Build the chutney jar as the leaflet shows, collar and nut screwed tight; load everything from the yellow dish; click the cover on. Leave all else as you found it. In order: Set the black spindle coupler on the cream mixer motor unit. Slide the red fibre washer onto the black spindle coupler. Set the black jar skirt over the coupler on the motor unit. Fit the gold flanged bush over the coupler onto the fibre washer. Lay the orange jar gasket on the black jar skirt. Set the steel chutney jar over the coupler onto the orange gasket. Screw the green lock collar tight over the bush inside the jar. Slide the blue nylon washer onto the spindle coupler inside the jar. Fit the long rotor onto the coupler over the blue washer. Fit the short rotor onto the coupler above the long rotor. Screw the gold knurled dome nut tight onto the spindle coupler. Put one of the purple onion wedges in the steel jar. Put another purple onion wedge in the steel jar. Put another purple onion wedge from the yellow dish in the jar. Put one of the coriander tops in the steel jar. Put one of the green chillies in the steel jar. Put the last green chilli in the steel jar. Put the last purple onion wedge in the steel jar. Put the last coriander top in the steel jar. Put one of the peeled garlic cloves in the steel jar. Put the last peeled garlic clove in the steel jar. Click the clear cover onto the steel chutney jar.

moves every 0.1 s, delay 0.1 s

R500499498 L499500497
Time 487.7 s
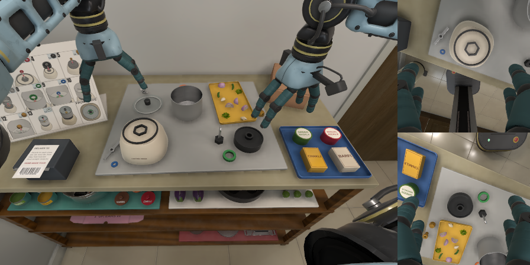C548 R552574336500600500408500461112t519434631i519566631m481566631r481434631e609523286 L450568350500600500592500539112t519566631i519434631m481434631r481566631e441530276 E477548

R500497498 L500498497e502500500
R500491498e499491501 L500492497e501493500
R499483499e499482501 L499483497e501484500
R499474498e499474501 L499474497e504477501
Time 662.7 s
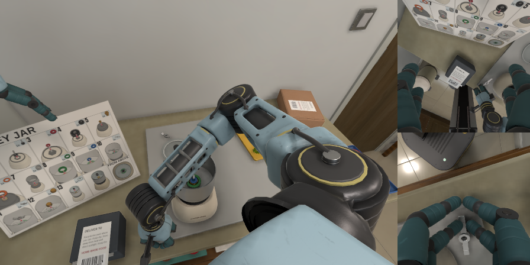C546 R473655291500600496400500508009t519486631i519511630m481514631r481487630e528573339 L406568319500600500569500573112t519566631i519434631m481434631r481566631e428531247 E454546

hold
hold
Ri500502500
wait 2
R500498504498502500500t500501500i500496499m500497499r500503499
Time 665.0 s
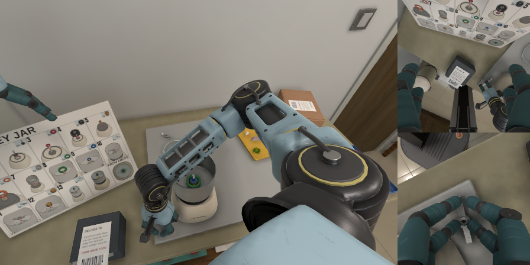C546 R473655299498599488402500520001t519491631i519509631m481511631r481489631e536571341 L406568319500600500569500573112t519566631i519434631m481434631r481566631e428531247 E454546

Ri500496500m500495500r500505500
Rm500495500r500505500
Rt500503499i500496499m500498499r500503499
R500500499t500505498i500494497m500495497r500505497
R500498499
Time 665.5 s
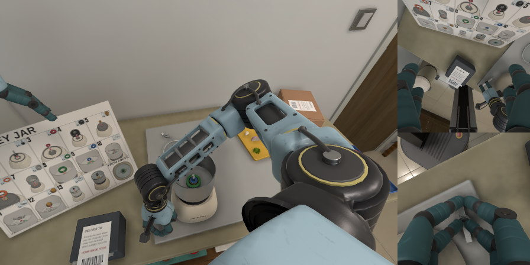C546 R473654299498599489402500520000t519494632i519507632m481509632r481491632e535571341 L406568319500600500569500573112t519566631i519434631m481434631r481566631e428531247 E454546

R500496499t500504498
R500493499m500495498
R500492498
hold
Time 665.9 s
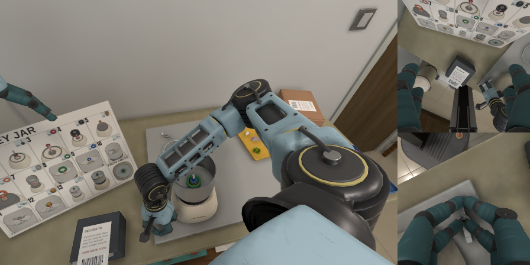C546 R473653299498599488402500520000t519495631i519507631m481509631r481491631e536570341 L406568319500600500569500573112t519566631i519434631m481434631r481566631e428531247 E454546

Rt500503498
hold
R501499499i500495497
Ri500495498
Rt500503499i500496498
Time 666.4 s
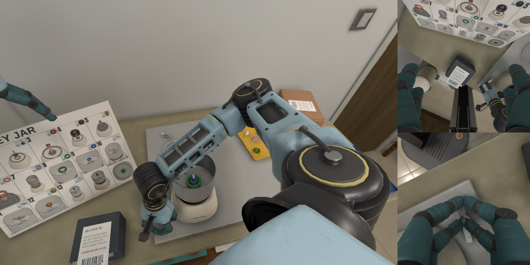C546 R473652299498599488402500520000t519494631i519507631m481509631r481491631e536570341 L406568319500600500569500573112t519566631i519434631m481434631r481566631e428531247 E454546

hold
R500500498500499500500
R500500494500494500500
R500500489500489500500
R500500483500483500500e485499499
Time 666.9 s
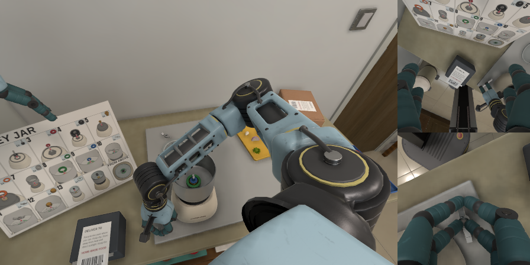C546 R473652298498599488401500515000t519494631i519507631m481509631r481491631e535570341 L406568319500600500569500573112t519566631i519434631m481434631r481566631e428531247 E454546

R500500480500480500500t500502499
R500501479500479500500i500496498
R500502481500481500500
R500504486500486500500
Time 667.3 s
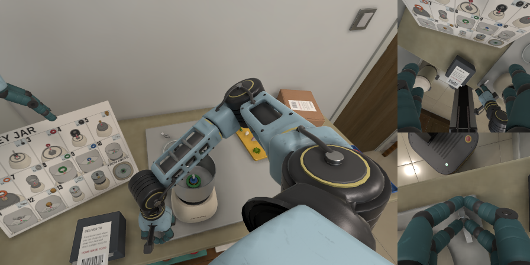C546 R473653292501599488400500494000t519494631i519507631m481509631r481491631e530570340 L406568319500600500569500573112t519566631i519434631m481434631r481566631e428531247 E454546

R500506491
hold
Rr500505498
Rt500499499i500500499m500498499r500502499
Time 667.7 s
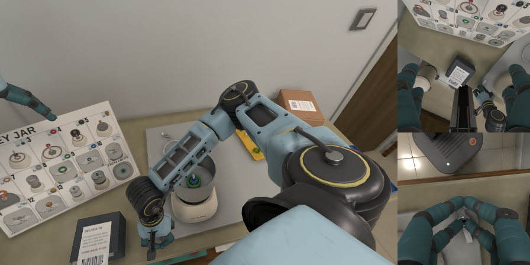C546 R473654290502599488401500487000t519494631i519507631m481509631r481491631e528571340 L406568319500600500569500573112t519566631i519434631m481434631r481566631e428531247 E454546

Rt500492500i500506500m500503500r500497500
Rt500489500i500510500m500507500r500493500
Rm500507500r500493500
hold
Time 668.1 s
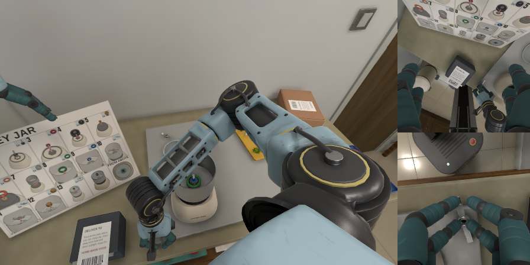C546 R473654290502599488401500487014t519484631i519515631m481514631r481486631e528571340 L406568319500600500569500573112t519566631i519434631m481434631r481566631e428531247 E454546

hold
R501499500495499499500
R500499501490498498500
R500499502486497498500t500501500
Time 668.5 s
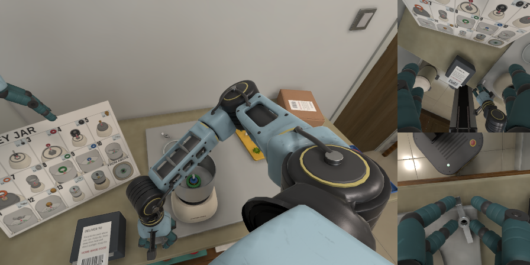C546 R474654290503599484401500486018t519483631i519517631m481516631r481484631e529571340 L406568319500600500569500573112t519566631i519434631m481434631r481566631e428531247 E454546

R500499502486497498500i500499500
R500499502489498499500
hold
R500499499
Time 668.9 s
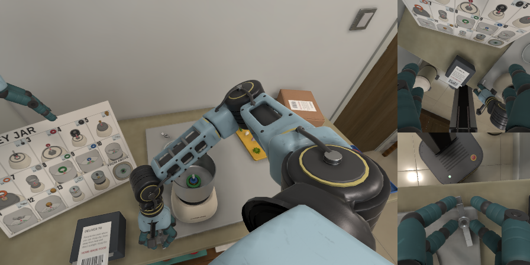C546 R473654291505596471401500484016t519484631i519516631m481516631r481484631e532571340 L406568319500600500569500573112t519566631i519434631m481434631r481566631e428531247 E454546

hold
hold
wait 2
Rt500504500i500496500m500496500r500504500
R500499498
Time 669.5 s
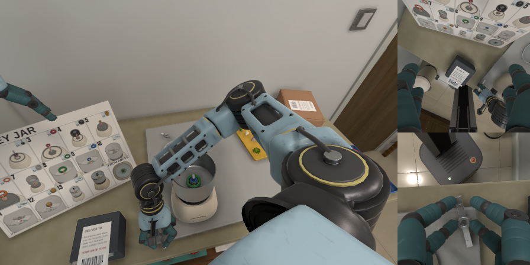C546 R473654291505595471401500483015t519484631i519515631m481515631r481485631e532571340 L406568319500600500569500573112t519566631i519434631m481434631r481566631e428531247 E454546

Rt500505500i500496500m500496500r500504500
Rt500505500i500496500m500495500r500504500
Rt500505500i500496500r500504500
Rt500505500i500496500m500495500r500505500
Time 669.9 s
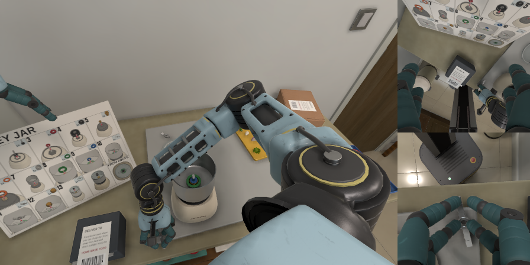C546 R473654291505595471401500483003t519491631i519510631m481510631r481489631e532571340 L406568319500600500569500573112t519566631i519434631m481434631r481566631e428531247 E454546

Rt500505500i500496500m500495500r500505500
Ri500496500m500495500r500505500
Ri500496500m500500499r500499500
Rt500502498i500496498m500495497r500505497
Rt500503498m500494497r500506497
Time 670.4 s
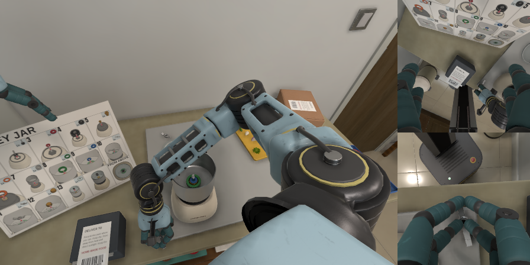C546 R473653291505596471401500483000t519494631i519508631m481508631r481491631e532571341 L406568319500600500569500573112t519566631i519434631m481434631r481566631e428531247 E454546

R500498499i500496498
R501493499
R500486499
R500480498
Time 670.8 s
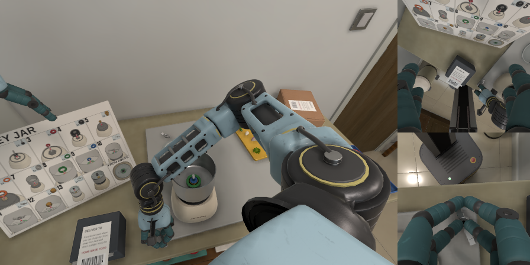C546 R474652291505596471401500483000t519495631i519507631m481508631r481491631e533570341 L406568319500600500569500573112t519566631i519434631m481434631r481566631e428531247 E454546

R500480498
R500482498
R500488499
hold
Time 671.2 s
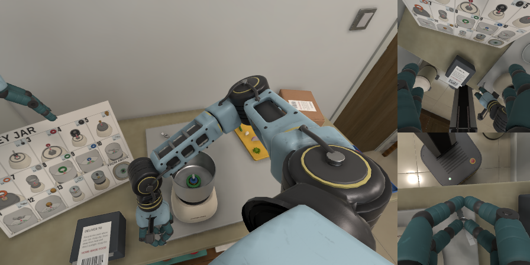C546 R473646291505596471401500483000t519495631i519507631m481508631r481491631e534568341 L406568319500600500569500573112t519566631i519434631m481434631r481566631e428531247 E454546

R500497499
hold
hold
R501490499501501500500
R502479501501502500500
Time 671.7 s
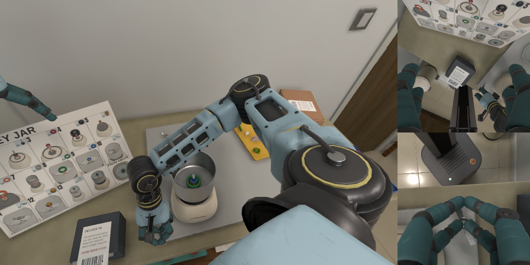C546 R474645291505596471401500484000t519495631i519507631m481508631r481491631e534567341 L406568319500600500569500573112t519566631i519434631m481434631r481566631e428531247 E454546

R504460504501504500500
R507444506501506499500
R510429509501509499500
R513421511502511499500e529466503
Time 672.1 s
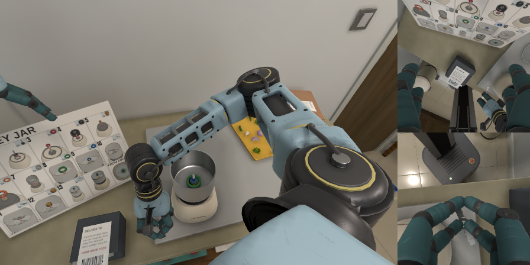C546 R475630293503596472401500490000t519495631i519507631m481508631r481491631e539561343 L406568319500600500569500573112t519566631i519434631m481434631r481566631e428531247 E454546

R516418515502514499500e533464501
R521421520503518498500
R528435527503524498500t500502499i500497498
R534452535503531498500
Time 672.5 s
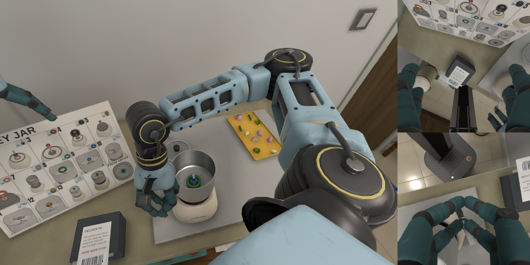C546 R481606299499597474400501508000t519495631i519507631m481508631r481491631e552551342 L406568319500600500569500573112t519566631i519434631m481434631r481566631e428531247 E454546

R540473541503536499500
R542490544502538499500
R537509538502534500500
R530523530501527499500
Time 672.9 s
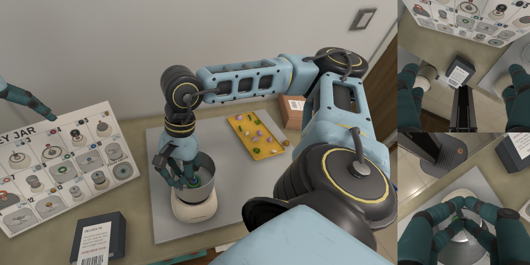C546 R492601313490597479410500544000t519495630i519508630m481508631r481491631e573551334 L406568319500600500569500573112t519566631i519434631m481434631r481566631e428531247 E454546

R519528519501518499500
R510526510
R504517504
R502509500
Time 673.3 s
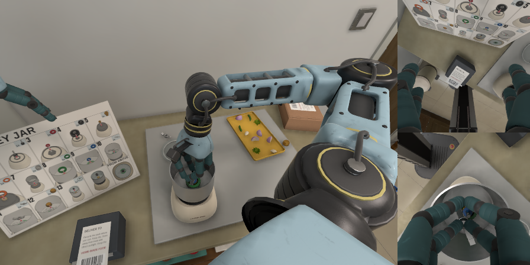C546 R497609318487597481418501558000t519495630i519508630m481508631r481491631e580552330 L406568319500600500569500573112t519566631i519434631m481434631r481566631e428531247 E454546

hold
hold
hold
hold
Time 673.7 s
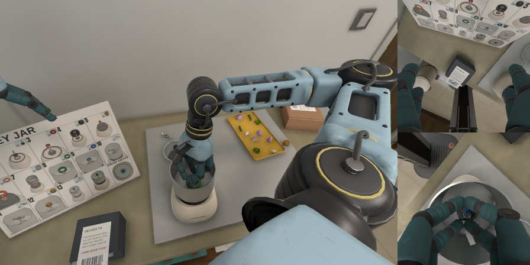C546 R497610318487597481418500558000t519495630i519508630m481508631r481491631e580552329 L406568319500600500569500573112t519566631i519434631m481434631r481566631e428531247 E454546

R496504501500500499500
R492509503
R492512503499500499500
R494513501
R497515500
